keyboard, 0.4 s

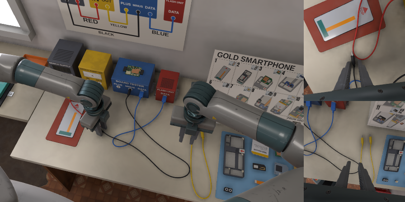R 139 850 382, 0 100 0, 97 0 -22, 25. L -177 971 472, 0 100 0, 44 0 90, 23. Base. Camera 985, 2 85 53, 100 -2 0

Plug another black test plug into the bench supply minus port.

L> a7 f1 w3
